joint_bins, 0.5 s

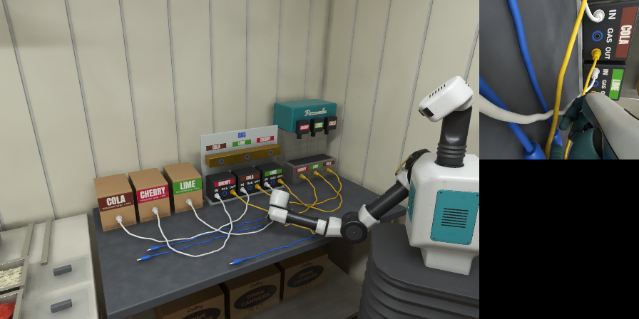R joints 35 -5 66 -61 -91 22, 519 -344 11, -48 -55 -68, 76 -65 -1, 11, tips 17 28 106, 17 66 108, 6 43 74, -10 40 66, -22 39 59. Torso joints 298. Base. Camera 281 941 753, 33 -88 -35, -94 -35 0

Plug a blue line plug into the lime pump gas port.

130 131 125 132 137 123 31 128 128 128 128 128 128 128 128 128 128 128 128 128 128 128 128 128 128 128
